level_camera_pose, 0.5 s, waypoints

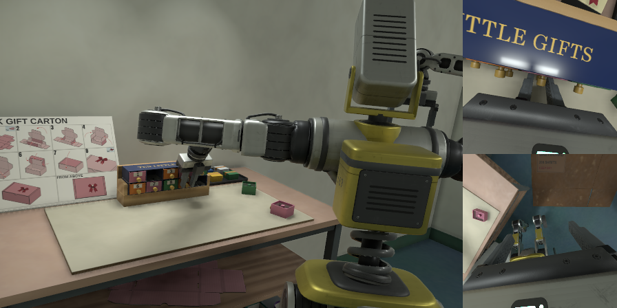R 561 148 1147, 0 100 0, 100 0 -7, 110. L -118 420 1255, -23 91 33, 83 0 56, 25. Base. Camera 490, 2 23 97, 100 -9 0
R640537537500600500600500493110 L470605564477591533583500556025 B500500500

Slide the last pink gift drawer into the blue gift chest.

L483604553477591533582500557025
